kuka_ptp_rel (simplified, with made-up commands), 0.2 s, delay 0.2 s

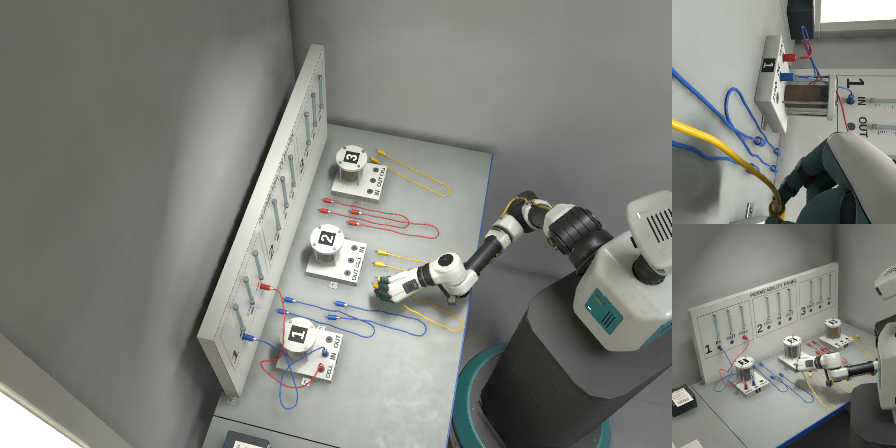R joints -24 38 119 -24 -46 11, 394 -441 76, 30 -70 -64, 95 29 13, 2, tips 15 36 124, 16 60 126, 6 45 63, -10 42 55, -22 42 51. Torso joints 312. Base. Camera 909 232 1762, -26 -47 -85, -86 50 -1

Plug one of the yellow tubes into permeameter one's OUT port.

PTP_REL {A1 6.68, A2 -5.27, A3 1.53, A4 0.10, A5 -7.32, A6 3.59}
GRIP(0.0)
